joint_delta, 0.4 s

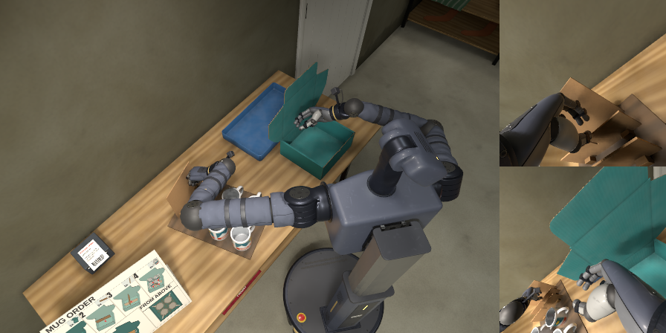R joints 64 28 -67 106 69 -47 97, 498 111 314, -32 88 -36, 91 17 -38, 24, tips 15 27 124, 24 66 125, 6 66 125, -10 40 66, -22 40 59. L joints 63 84 -92 110 26 -82 98, 418 572 130, -10 31 -94, -54 -81 -21, 16, tips 15 -31 124, 24 -62 125, 6 -63 125, -10 -40 66, -22 -39 59. Torso joints 761. Base. Camera -395 408 1451, 54 -5 -84, -17 -98 -6

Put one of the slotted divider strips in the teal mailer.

R499501500501500501499501t500500500i500500500m500500500r500500500l501500499 L509471442468483520545501t500500500i500500500m500500500l500500500 B500500500
